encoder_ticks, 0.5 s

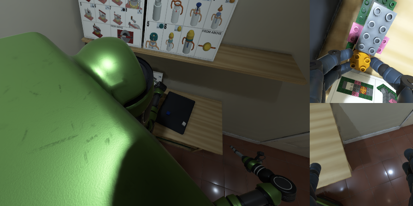R joints 12 6 98 49 -97 45, 597 -200 1054, 62 19 -76, 43 -89 13, 126, tips 0 -75 146, 12 74 147, -12 74 147. L joints 41 3 90 -39 -102 -79, 326 522 939, 0 0 -100, -84 55 0, 24, tips 0 21 145, 12 -21 147, -12 -20 146. Torso joints 815. Base. Head 58 59. Camera 69 58 1805, 27 43 -86, 85 -53 0
2183,2112,3167,2602,950,2554,126,0,-75,146,12,74,147,-12,74,147,2512,2080,3072,1603,887,1148,24,0,21,145,12,-21,147,-12,-20,146,815,0,0,2048,2711,2722

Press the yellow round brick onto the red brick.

2181,2114,3164,2601,951,2556,126,0,-75,146,12,74,147,-12,74,147,2513,2086,3034,1606,910,1166,8,0,7,140,12,-7,142,-12,-11,144,815,0,0,2048,2711,2722
